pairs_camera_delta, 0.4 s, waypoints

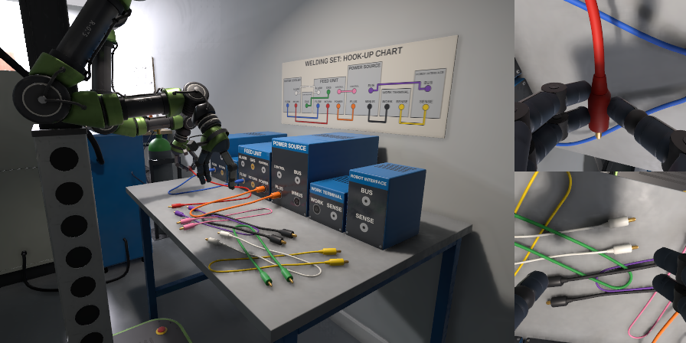R -111 26 867, 4 96 27, -79 -14 60, 84, tips 0 -51 146, 12 50 147, -12 50 147. L -319 -19 1442, 22 81 54, -90 39 -22, 11, tips 0 13 144, 12 -15 146, -12 -14 146. Base. Camera 1230, 0 -97 -22

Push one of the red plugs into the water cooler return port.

R: position x=+0 y=+0 z=+0 rotation rx=+0.0 ry=+0.0 rz=-0.1 grip=+1 thumb thumb_x=+0 thumb_y=+0 thumb_z=+0 index index_x=+0 index_y=+1 index_z=+0 middle middle_x=+0 middle_y=+1 middle_z=+0 | L: position x=+22 y=-18 z=+71 rotation rx=-4.8 ry=+26.7 rz=+23.3 grip=-11 thumb thumb_x=+0 thumb_y=-23 thumb_z=-12 index index_x=+0 index_y=+21 index_z=-9 middle middle_x=+0 middle_y=+21 middle_z=-10 | base forward=+0 left=+0 turn_left=+0.0
